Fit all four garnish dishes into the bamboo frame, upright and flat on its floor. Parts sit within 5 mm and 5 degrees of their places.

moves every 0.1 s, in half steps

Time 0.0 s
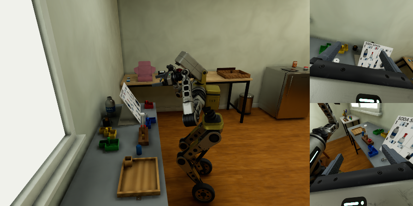C522 R528607644470525408405495530110e570659712 L500578542406523526521478595110e553621482

hold
R500494500 L500496500e500492502
R500482500e500482500 L500482500e500482500
R500466500e500466500 L500466500e502464500
R500452500e496454500 L500452500e508450497
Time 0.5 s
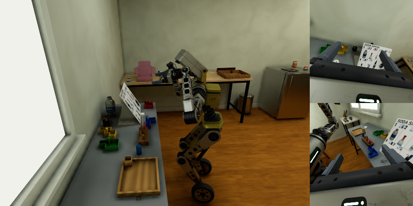C522 R528602644470525408405495530110e569655712 L500572542406523526521478595110e553617482

R500446500e494446503 L500444500e515440494
R500452500e496452502 L500450500e508448497
R500458500e500458500 L500458500e502458500
R500462500e502462498 L500462502e494464503
R500470500e508468497 L500470500e483476506
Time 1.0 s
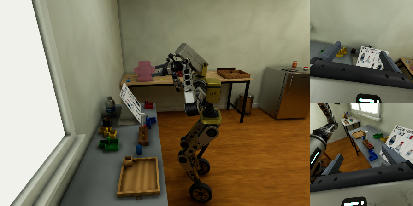C522 R529590644470525408405495530110e569643712 L500560542406523526521478595110e555604481

R500486500e508484497 L500484500e481492508
Le492500503
hold
hold
hold
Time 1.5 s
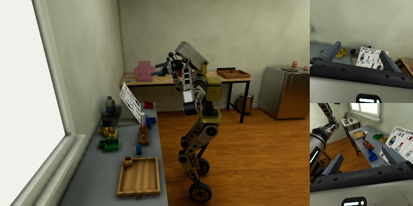C522 R528589644470525408405495530110e570641712 L500559542406523526521478595110e553603482

R487516509504508498460 L489518511500502496460
R474536521506516497460 L475540527499506494460
R461556532510524495460 L462560540497510490460
R454568539512530495468 L453570549497510488470
R450576542513532493500 L449576554495510487500
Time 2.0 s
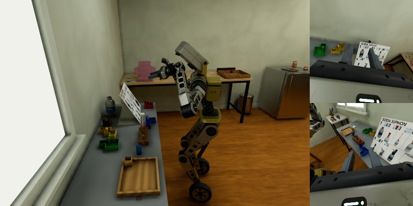C522 R520602651454533418412496548040e577644713 L491573551410531532525478594040e550607484

R448578544513532491500 L450578556493512487500e500492500
R448578544511534491500 L450578556493512487500e473510513
R449578546511534491500 L450578558493510489500e443536532
R449578546511534489500 L450580560491510489500e436546541
R449576546511534489500 L452580559489510489500
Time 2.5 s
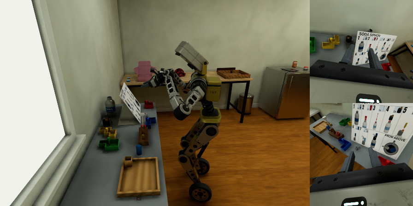C522 R506623663435546439430497572040e588649714 L478594566418544537533482593040e541612489

R451576546509534487500 L452578557489508489500
R451576546507534487500e511516487 L454578557489508491500
R451578548507534487500e504518481 L454580557487508491500
R453578545507534487500 L456580557487508491500
R456574543504534485500 L458580559485508492500
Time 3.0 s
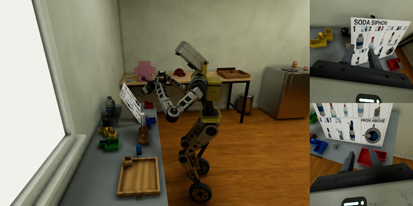C522 R493644675427558464455499589040e590653710 L465615582425555537538490592040e528623502

R460568540503532488500 L460580559485506492500
R467554534503524490500 L462578556485506494500
R476540525503518492500 L467574552485506494500
R487520511502510496500 L476562541487504495500
L483544528492502497500
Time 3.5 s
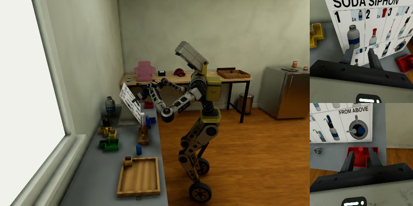C522 R486655681426563478471500596040e588655707 L456634595431564533542499591040e521629516

L492522515496502498500
hold
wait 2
L500500500
R498502500
R487516493
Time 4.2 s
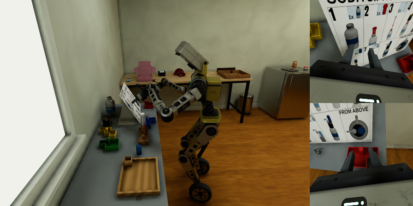C522 R486655681426563478471500596040e588655707 L456636596431565533543500590040e520630518

R472534487
R464552484
R462558484
R470550487
R479534492
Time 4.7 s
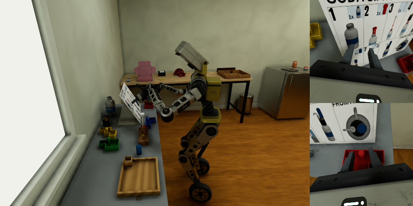C522 R478667678426563478471500596040e584658701 L456636596431565533543500590040e520630518

R492518497
R498506500
hold
R500500500500500500460
hold
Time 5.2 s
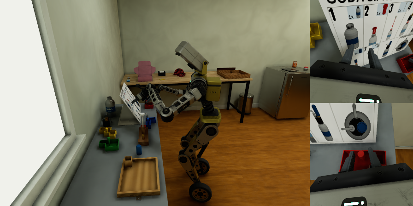C522 R476669677426563478471500596022e584659701 L456636596431565533543500590040e520630518

hold
hold
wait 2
R500474500 L500480500
R500448500500502500500 L500458500
R498418502500508500500e468486503 L500434500e482476516
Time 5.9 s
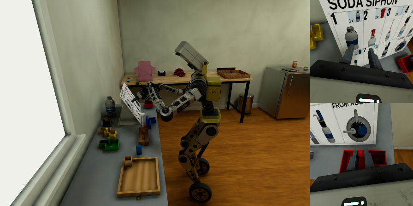C522 R476664677426563478472500596017e582658701 L456632596431565533543500590040e519628519

R496404502500516500500 L500422500e476470521
R492392503500522500500 L500416500
R490390503500526500500 L500420500
R488390501500528500500 L500436500
R488392499500528500500e427444496 L500454500
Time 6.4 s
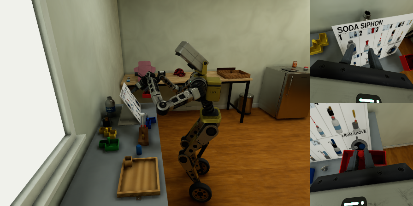C522 R474636678423564493491500600017e567650700 L456612596431565533543500590040e513619523

R488392499500528500500e433422515 L500476498
R488392499500528500500e439402529 L500492498
R486394501500528500500e445390530
R486392501500526502500e450384519 L500500500
R488394501500526502500e459382510
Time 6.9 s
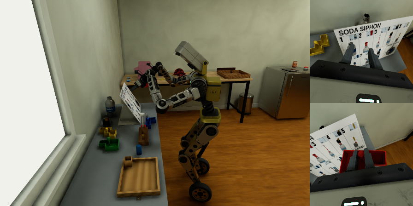C522 R471608678424564514517500599017e550624705 L456609596431565533543500590040e512617524

R490400501498524500500e468384503
R492418501498520500500e477404496 L500500500
R494442501500514502500e487430495
R498470498500508502500
R500488500
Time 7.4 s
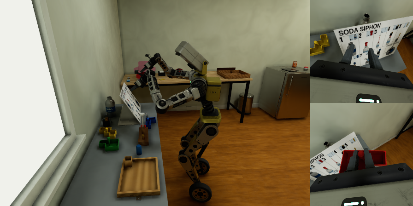C522 R469589678427563526533500594017e545602705 L456609596431565533543500590040e512617524

hold
hold
hold
B500500503
B500500508
B500500513
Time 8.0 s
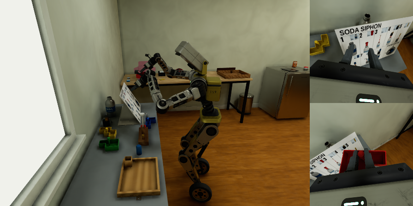C522 R468589677427563525532501595017e544602704 L456609595431565532542500591040e513617523

B500500519
B500500525
R500500498 L500500498 B500500530
B500500535
R500500498 B500500540
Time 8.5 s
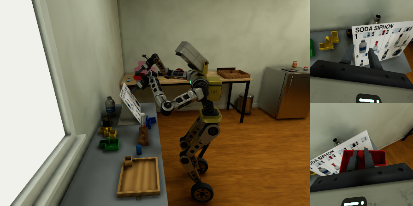C522 R462589663424563517523500597017e534602698 L457609580428565525533500594040e521617515

B500500545
L502500498 B500500550
R500498498 B500500555
B500500559
B500500563
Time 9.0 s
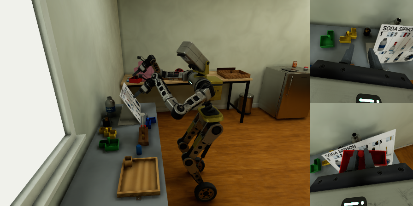C522 R453589634423563503504500600017e517602683 L465609552424565511514500599040e540617500

B500500566
B500500570
B500500573
B500500577
R502500498 B500500579
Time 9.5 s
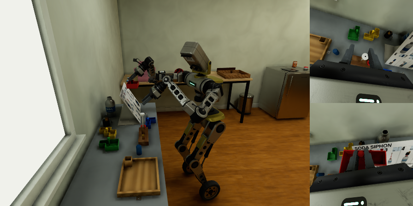C522 R450589594425563482478500597017e500602657 L483609517424565491488500599040e569617487

B500500581
B500500583
L502500498500498500500 B500500585
B500500586
R500498500500498500500 L500500500 B500500587
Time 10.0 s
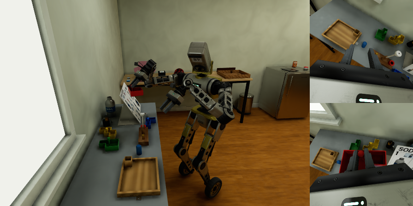C522 R460589546434563460449500586017e488602622 L515609484431565467457500590040e607617482

B500500587
B500500587
B500500587
B500500587
B500500586
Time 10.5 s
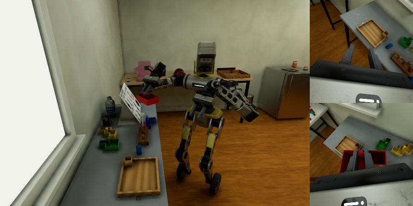C522 R486589503450563441423500564017e488602584 L558609462445565447430500572040e646617489

B500500584
B500500583
B500500581
B500500578
B500500575
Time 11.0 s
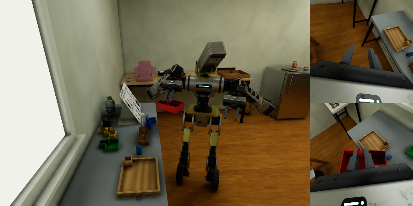C522 R522589472471563428408500538017e499602550 L603609455464565433412500547040e678617507

B500500573
B500500570
R498500502 B500500566
B500500561
B500500557
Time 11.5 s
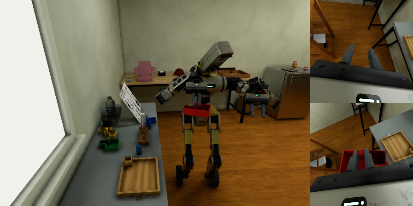C522 R558589456490563423401500513017e516602525 L641609459482565426403500524040e700617529

L498500500 B500500553
B500500549
B500500544
B500500539
B500500534
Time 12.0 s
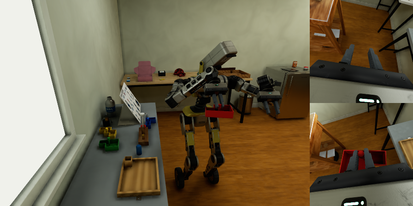C522 R584589450504563423400500496017e531602511 L665609468495565424400500506040e711617547

B500500528
R498498500 B500500523
R498498500500502500500 L498500498500502500500 B500500518
R496500500 B500500512
B500500506
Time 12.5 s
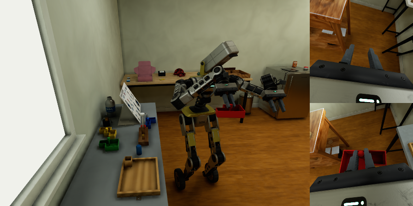C522 R596589449509563423401500489017e539602505 L676609473501565424400500499040e716617556

R498500500 L498500500 B502500499
B507500489
B516500477
L498500496 B525499465
R498502496 B533499455
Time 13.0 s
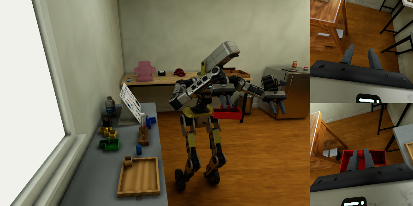C522 R588589444504563423400500494017e534602503 L669608463496564424400500505040e714617543

B539498445
R498500500 B544497437
R498500500 L498502498 B549497430
B552497425
B555496422
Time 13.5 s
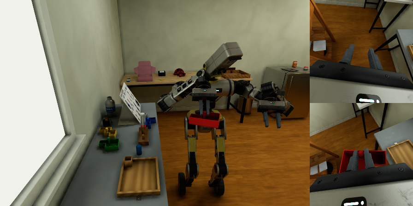C522 R553589428486563424402500518017e515602499 L636609427478565427404500529040e699617495

B555496422
B554496423
B552496425
B549496430
B544497436
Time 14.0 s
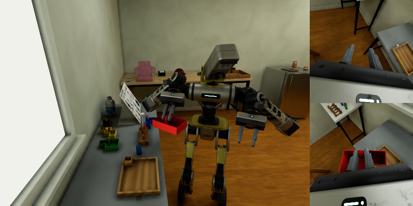C522 R509589421465563431411500545017e492602500 L588609397459565436416500554040e667617444

B539498445
B532499454
L502498502 B524499465
R502498500 B516500476
L504498502 B508500489
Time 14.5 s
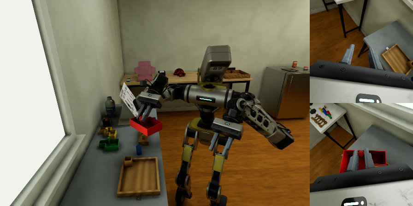C522 R483590423455563437419500558017e479602503 L558609387449565443425500567040e643617421

R506498499 L506498499
hold
hold
hold
R500520496500506500500e498498502
